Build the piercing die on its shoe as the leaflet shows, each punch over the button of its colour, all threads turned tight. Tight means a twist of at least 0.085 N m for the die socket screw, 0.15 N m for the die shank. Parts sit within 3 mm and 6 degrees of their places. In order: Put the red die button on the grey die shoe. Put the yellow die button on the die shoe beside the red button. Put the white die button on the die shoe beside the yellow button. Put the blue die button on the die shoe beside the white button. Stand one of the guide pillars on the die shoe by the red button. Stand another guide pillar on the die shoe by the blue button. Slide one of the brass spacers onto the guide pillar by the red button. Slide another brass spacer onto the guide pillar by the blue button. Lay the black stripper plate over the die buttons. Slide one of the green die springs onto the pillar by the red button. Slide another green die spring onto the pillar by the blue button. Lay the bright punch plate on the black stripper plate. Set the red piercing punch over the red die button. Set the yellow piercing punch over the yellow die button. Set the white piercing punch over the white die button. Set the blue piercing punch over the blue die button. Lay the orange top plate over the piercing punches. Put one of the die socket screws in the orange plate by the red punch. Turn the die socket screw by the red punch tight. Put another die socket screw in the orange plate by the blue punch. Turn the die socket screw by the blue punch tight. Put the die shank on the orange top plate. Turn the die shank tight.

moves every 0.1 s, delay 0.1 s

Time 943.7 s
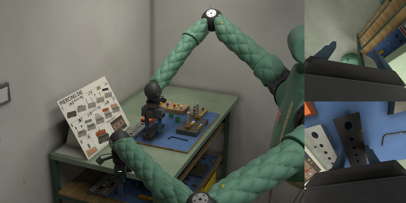C521 R496731751500600500590500457056e579603816 L462746636500600500501500600110e533700531

R529461510
R538466515
R542472517
R543474517e543503522
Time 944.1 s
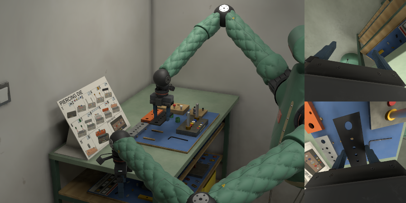C521 R508718756500600500590500457056e593601823 L462746636500600500501500600110e533700531

R544474517e544506521
R542475516e543510520
R540476515e543514520
R537478514e539516517
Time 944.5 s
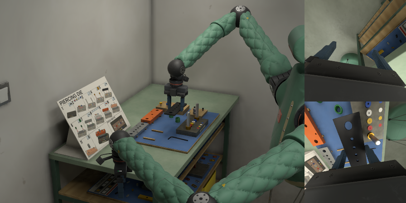C521 R528708763500600500590500457056e622606836 L462746635500600500501500600110e533700531

R535479514e538517515
R533481513e535529517
R531486512e530535516
R527493510e524516508
